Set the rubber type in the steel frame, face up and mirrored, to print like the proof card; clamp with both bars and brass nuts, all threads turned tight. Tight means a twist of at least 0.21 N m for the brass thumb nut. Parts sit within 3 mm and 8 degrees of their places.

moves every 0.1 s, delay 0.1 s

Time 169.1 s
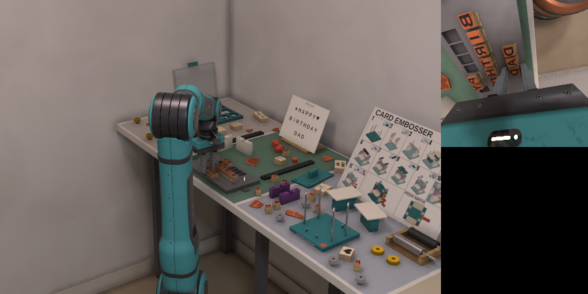C524 R491763799500600500418500442027

R515455484500512500500
R528455470500523500500
R542467456500535500500
R551481447500543500500
R556493442500550500500
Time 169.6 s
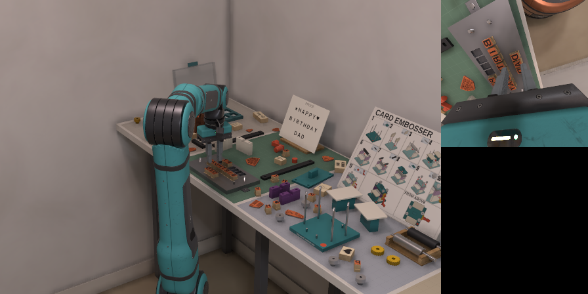C524 R498749792500600500408500460027

R558498440500555499500
R558499439499558499500
R558500439499559499500
R558500439499557499500
R558500439499555499500
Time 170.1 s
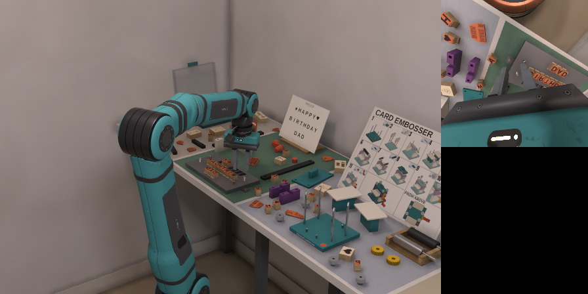C524 R521747768499600501406499533027

R557502440499549499500
R554505444499543499500
R542511455499532499500
R529515469499522499500
R516513482499512499500
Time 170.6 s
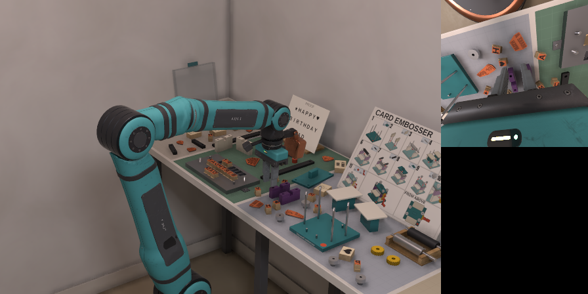C524 R543749746499600501446499584027

hold
hold
hold
hold
hold
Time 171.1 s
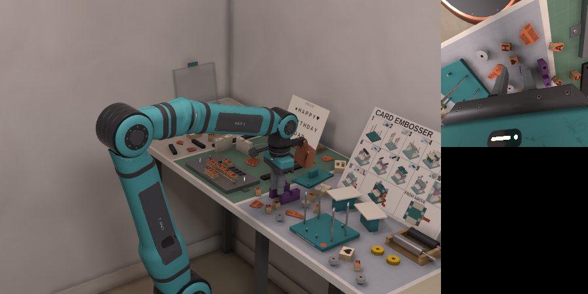C524 R547752742500600500455500590027

hold
R499511499500498500500
R499521498500497500500
R499528498500497500500
R500527498
R500522498
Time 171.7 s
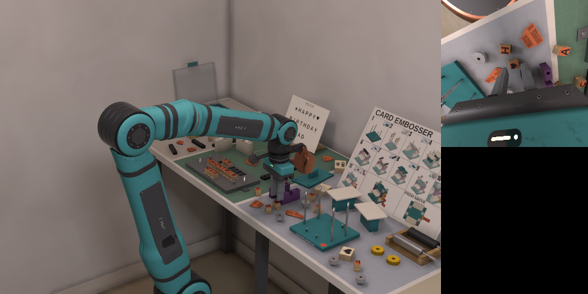C524 R547759742500600500453500588027

R499517498
R499511499
hold
hold
hold
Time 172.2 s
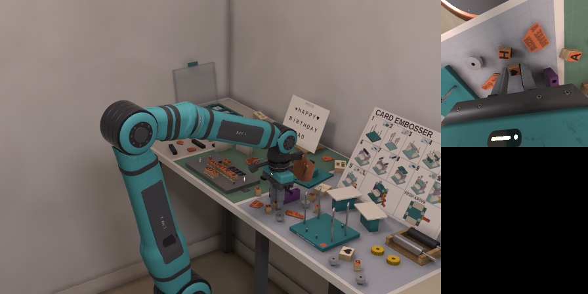C524 R547765741500600500453500588027

hold
R500499500500500500473
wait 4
R499499499
hold
hold
hold
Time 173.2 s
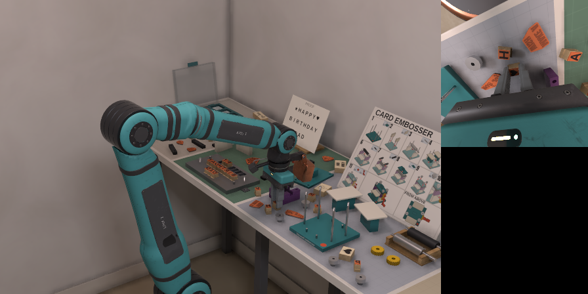C524 R547765742500600500453500588019

R500481499
R499463502500499499500
R492446512500493499500
R484442527500485500500
R473455546500475500500
R465473561500467501500
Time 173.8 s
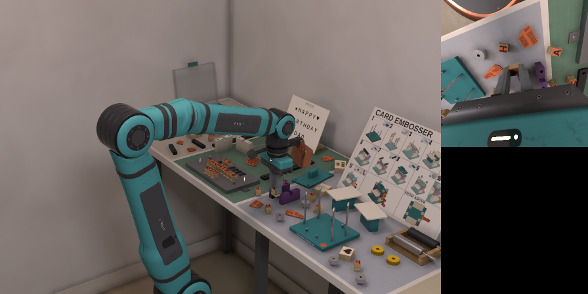C524 R545751745501600500447500585019

R460489570500459501500
R457496574500453501500
R456499575501450501500
R456500576501447501500
R456500576501447501500
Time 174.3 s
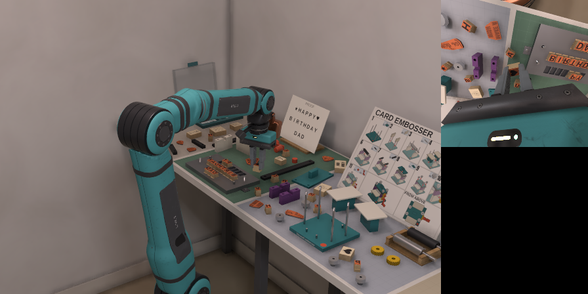C524 R531744771501600499410501544019

R456500576501447501500
R456500576500449501500
R456502575500452501500
R458512572500458501500
R463522564501464501500
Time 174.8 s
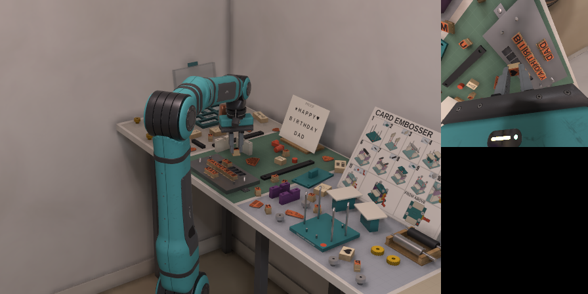C524 R513744802501600499403501474019

R473531546501475501500
R484532527501485501500
R493524511
hold
hold
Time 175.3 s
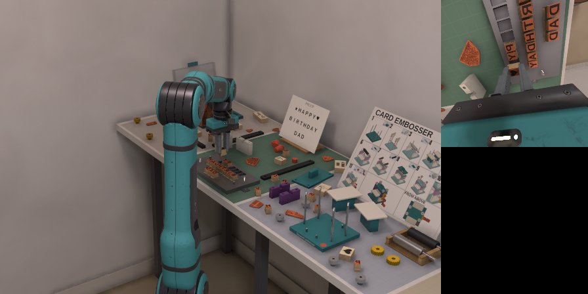C524 R503755820500600500418500443019

hold
hold
R500507499
R500513499
R500516500
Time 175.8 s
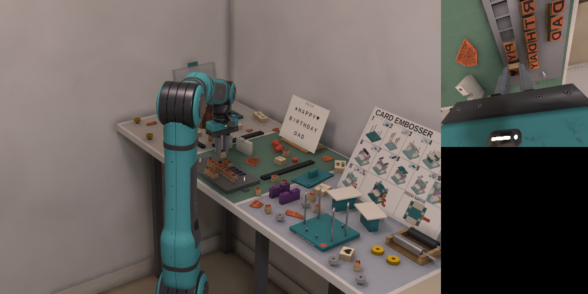C524 R503757820500600500418500443019

R500515499
R500512499
R500510499
R500506499
R500503499
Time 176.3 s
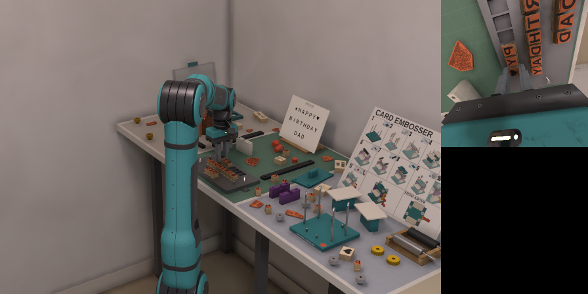C524 R503763820500600500418500443019

hold
hold
R500500499500500500510
R500500499500500500508
hold
hold
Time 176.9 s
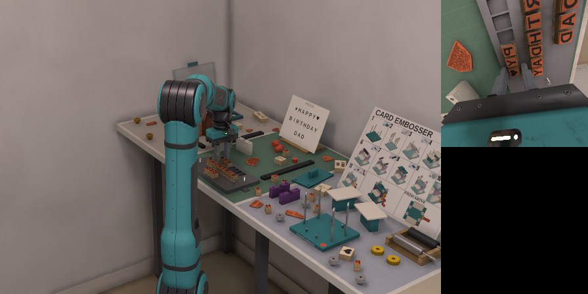C524 R503764820500600500418500443028

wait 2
R501482498
R502466493500501500500
R508454478500504500500
R515454459500508500500
R523467441500513500500
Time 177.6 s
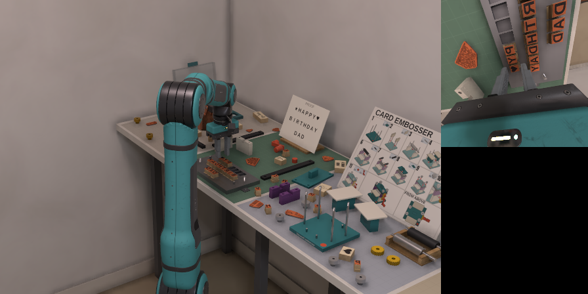C524 R504756818500600500417500444027

R528481430500516500500
R531492424500520500500
R532497422500524500500
R533499422500528499500
R534500422499531499500
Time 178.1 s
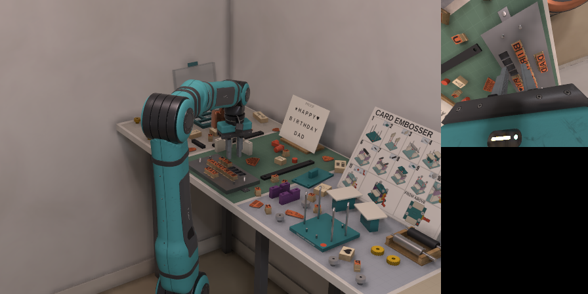C524 R514747792499600500407500464027

R535500422499533499500
R535500422499535500500
R535500422500536500500
R535500423500537499500
R535500425499537499500
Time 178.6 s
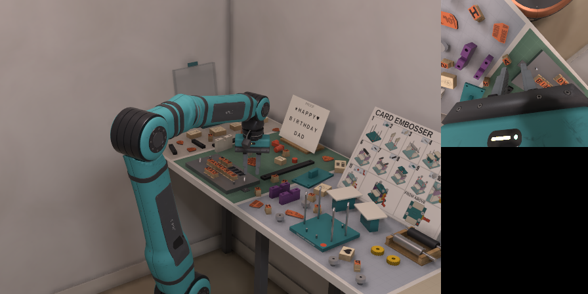C524 R529748761499600501400499509027

R534500427499536499500
R533500429499535499500
R532499431499535499500
R532500432499534499500
R532500432499534499500
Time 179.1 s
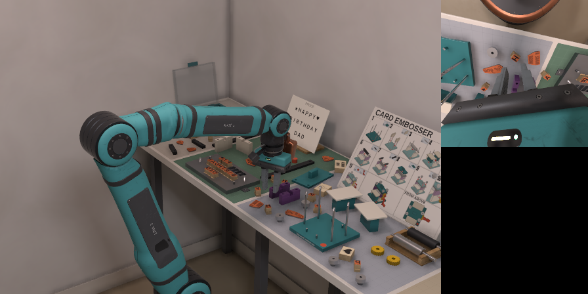C524 R542748732499600501417499556027

R532500432498534499500
R532500432498534500500
R533500432498533500500
R535500431499534500500
R537500430499534499500
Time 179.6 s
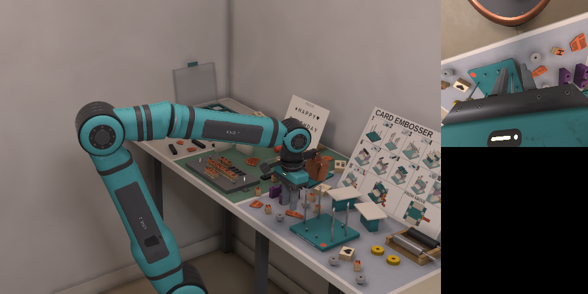C524 R555748706500600501452499587027

R541500429499534499500
R545499428498534499500
R550500431498532500500
R555500434499530500500
R560502442499526500500
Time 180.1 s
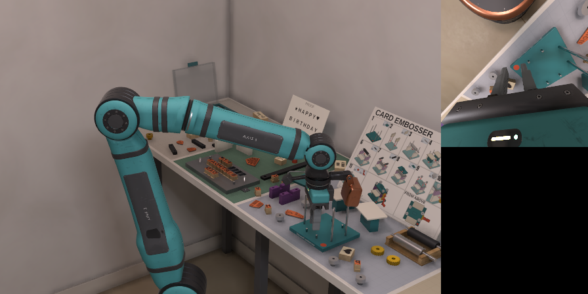C524 R572748678500600501497499600027

R563504449499521500500
R554510461499515500500
R540515473499510500500
R523514485
R511509493
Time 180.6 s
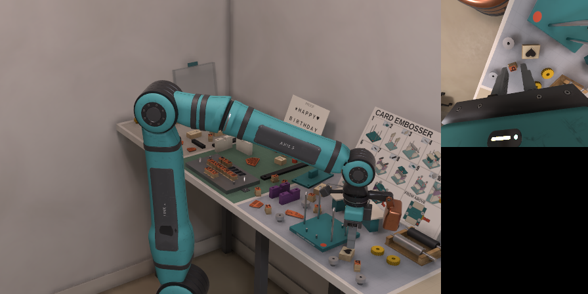C524 R594750660500600501525499597027

hold
hold
hold
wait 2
R501509497500496500500
R502518495500492500500
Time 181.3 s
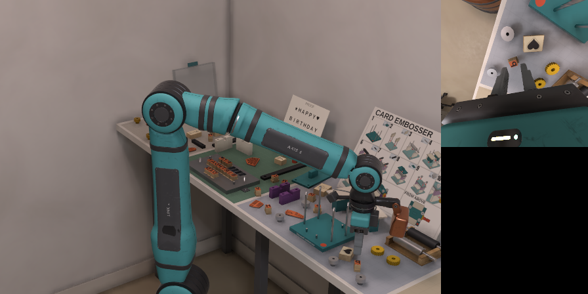C524 R597753658500600500526500596027

R502526495500492500500
R500526497
R499523499
R499518499
R499512500
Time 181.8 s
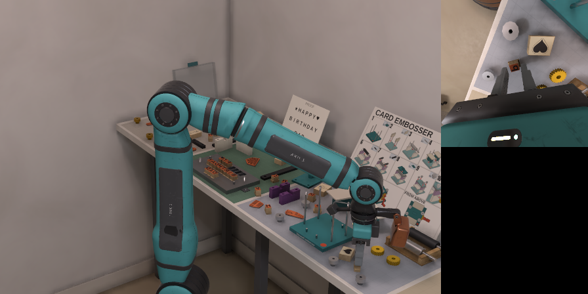C524 R598762657500600500519500598027

hold
hold
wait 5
R498498500
hold
hold
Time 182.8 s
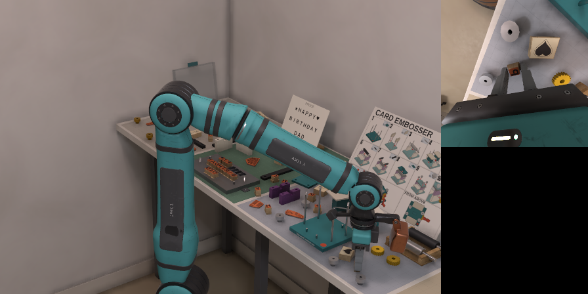C524 R598765657500600500519500598027

R499499500500500500473
hold
hold
hold
hold
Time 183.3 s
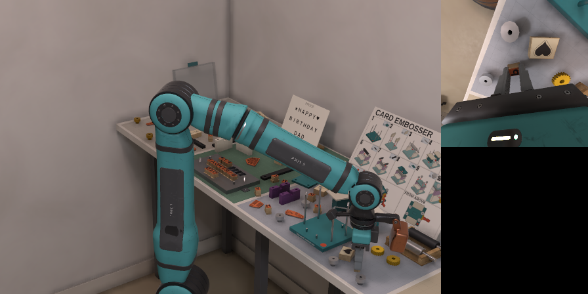C524 R598765657500600500519500598019

hold
R499483499
R497466500
R489448507
R477442516
R461453528
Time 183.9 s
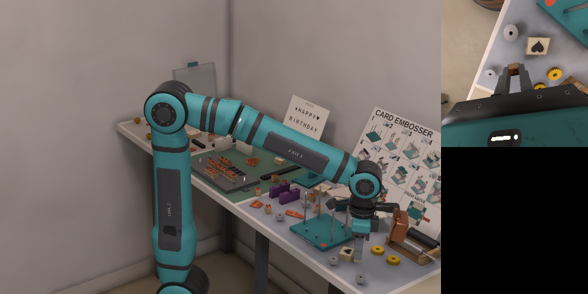C524 R596754658500600500519500598019

R447470539500501501500
R440486548
R439495554501502502500
R442499558501502501500
R446500562501503501500
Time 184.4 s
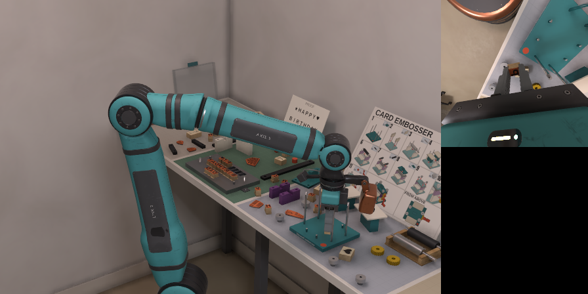C524 R576744675499600500520501598019

R450499566501503501500
R453499568501504501500
R457500568502504501500
R461500567502504501500
R463500567502504502500
